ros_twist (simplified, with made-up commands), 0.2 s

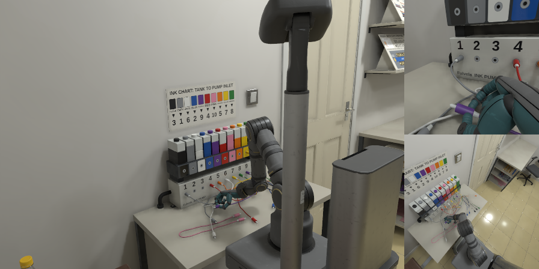R 469 -24 29, 2 74 -67, 100 0 4, 2, tips 15 28 90, 15 47 92, 5 37 54. Base. Camera -467 707 696, 79 -56 -26, -59 -81 -5

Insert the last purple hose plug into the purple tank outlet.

twist: {linear: {x: 0.016, y: -0.038, z: 0.118}, angular: {x: -0.37, y: -0.37, z: -0.91}}
gripper: {position: 0.000}
thumb: {thumb_x: 0.000, thumb_y: 0.000, thumb_z: 0.000}
index: {index_x: 0.000, index_y: -0.006, index_z: -0.004}
middle: {middle_x: 0.000, middle_y: 0.000, middle_z: 0.000}
cmd_vel: {linear: {x: 0.000, y: 0.000}, angular: {z: 0.00}}
